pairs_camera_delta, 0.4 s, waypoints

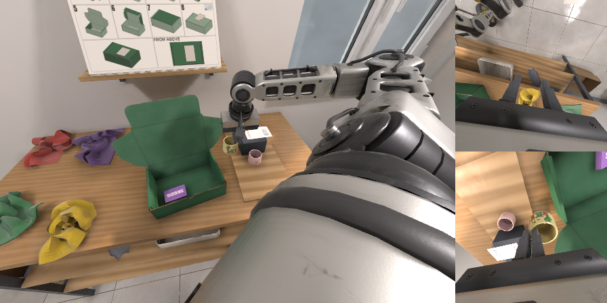R 34 -39 564, -3 58 82, -99 12 -11, 5. L -427 307 205, 5 54 84, -98 18 -5, 40. Base. Head -49 45. Camera 532, 0 -71 -71

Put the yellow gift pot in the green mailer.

R: position x=-147 y=+28 z=-22 rotation rx=-0.1 ry=-12.4 rz=-12.3 grip=-5 | L: position x=+0 y=+0 z=+0 | base forward=+0 left=+0 turn_left=+0.0 | head pan=+0.2 tilt=+0.0
